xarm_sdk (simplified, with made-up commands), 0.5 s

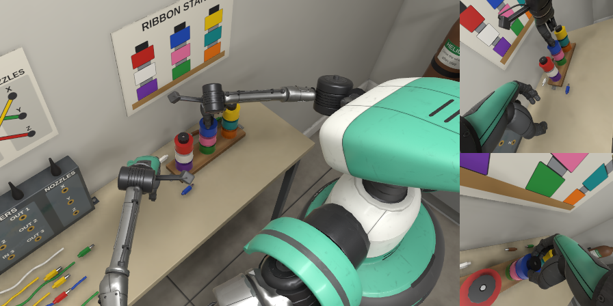R 542 -94 162, 0 1 -100, 67 -74 -1, 27, tips 15 26 124, 24 68 125, 6 68 125, -10 42 56, -22 41 51. L 452 185 188, 1 0 -100, -76 65 -1, 47, tips 15 -16 124, 24 -77 125, 6 -78 126, -10 -41 66, -21 -39 59. Base. Camera -38 485 1081, 39 -46 -80, -71 -70 7
right.set_servo_cartesian([541.8, -94.0, 161.9, -179.6, 0.0, 42.2])
right.set_gripper_position(241)
right.move_thumb(14.6, 25.6, 124.1)
right.move_index(23.6, 68.1, 124.8)
right.move_middle(5.6, 67.6, 125.3)
right.move_ring(-10.0, 41.9, 56.3)
right.move_little(-22.0, 40.9, 51.5)
left.set_servo_cartesian([452.3, 184.5, 188.0, -179.5, 0.1, -130.3])
left.set_gripper_position(414)
left.move_thumb(14.9, -15.7, 124.3)
left.move_index(23.5, -77.2, 125.1)
left.move_middle(6.5, -77.7, 125.5)
left.move_ring(-9.6, -40.5, 66.0)
left.move_little(-21.3, -39.3, 59.2)
base.move(0.0, 0.0, 0.0)

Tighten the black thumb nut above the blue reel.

right.set_servo_cartesian([541.3, -94.2, 161.6, -179.7, -0.2, 99.2])
right.set_gripper_position(343)
right.move_thumb(14.9, 19.5, 124.0)
right.move_index(23.6, 72.5, 124.8)
right.move_middle(5.5, 74.0, 124.9)
right.move_ring(-9.9, 40.3, 60.5)
right.move_little(-21.1, 39.0, 54.4)
left.set_servo_cartesian([451.8, 183.9, 188.2, -179.5, 0.1, -130.3])
left.set_gripper_position(411)
left.move_thumb(15.6, -15.7, 124.5)
left.move_index(23.5, -77.1, 125.1)
left.move_middle(6.5, -77.1, 125.2)
left.move_ring(-9.7, -40.6, 66.2)
left.move_little(-21.0, -39.0, 58.9)
base.move(0.1, 0.1, 0.0)
